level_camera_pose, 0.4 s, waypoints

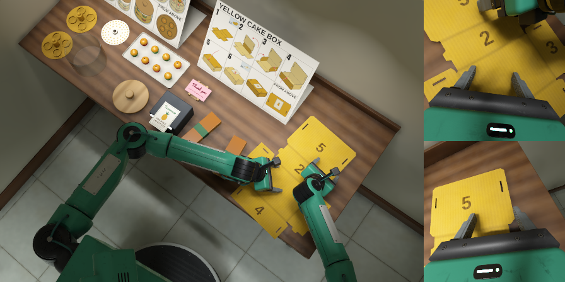R 326 1650 431, 46 71 53, 69 10 -72, 81. L 151 1653 403, 59 80 4, 7 0 -100, 79. Base. Camera 1670, -5 95 31, 100 5 0
R582912358546571553569510428081 L538913351559580504507500400079 B500500500

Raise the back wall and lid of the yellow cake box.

R581905357531571563572526435080 L538918350557582503506500400079
